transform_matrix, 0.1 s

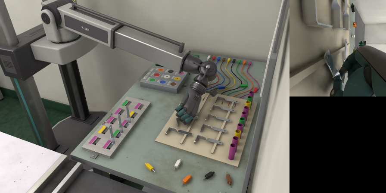R 751 -209 809, -62 -27 -73, 40 -92 1, 0, tips 17 41 103, 20 52 102, 7 32 76, -8 29 71, -16 29 61. Base. Camera 1053 -987 1517, -41 71 -57, 89 45 -7
matrix: 0.674 0.396 -0.623 0.751 0.286 -0.918 -0.275 -0.209 -0.681 0.007 -0.733 0.809; gripper: 0.000; thumb: 0.017 0.041 0.103; index: 0.020 0.052 0.102; middle: 0.007 0.032 0.076; ring: -0.008 0.029 0.071; little: -0.016 0.029 0.061
base: 0.000 0.000 0.000

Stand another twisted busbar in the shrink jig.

matrix: 0.684 0.392 -0.616 0.749 0.286 -0.920 -0.269 -0.209 -0.672 0.008 -0.741 0.819; thumb: 0.019 0.050 0.098; index: 0.022 0.043 0.096; middle: 0.007 0.032 0.074; ring: -0.009 0.029 0.068; little: -0.016 0.029 0.060
